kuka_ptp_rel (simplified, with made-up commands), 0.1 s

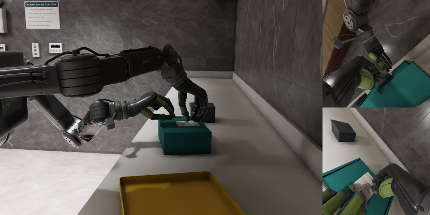R joints 96 15 -88 65 76 -59 36, 646 5 93, 1 10 -100, 93 36 5, 7, tips 15 36 124, 21 58 125, 4 58 126, -12 58 122, -28 60 109. L joints 37 10 -53 108 -45 -67 53, 581 20 95, 86 11 -49, -50 10 -86, 0, tips 16 -42 122, 23 -53 125, 6 -53 125, -10 -43 56, -22 -41 51. Torso joints 288. Base. Camera 472 -983 319, 8 98 -19, 100 -8 1

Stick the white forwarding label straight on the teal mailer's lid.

R: PTP_REL {A1 -0.37, A2 -0.39, A3 -0.10, A4 -0.25, A5 -0.39, A6 0.28, A7 0.26}
L: PTP_REL {A1 0.12, A2 -0.02, A3 0.08, A4 -0.03, A5 0.14, A6 0.01, A7 -0.09}
